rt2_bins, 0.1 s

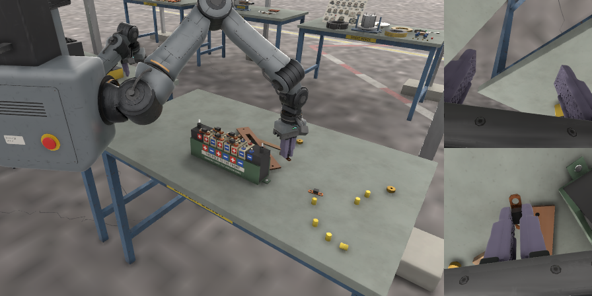R 222 -670 79, 1 -1 -100, -52 86 -1, 12. L 674 -12 183, 36 2 -93, -6 100 0, 94. Base. Camera -724 -546 660, 85 9 -52, 11 -99 1

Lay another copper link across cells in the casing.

0 129 139 141 128 129 141 255 128 128 128 128 128 128 0 128 128 128
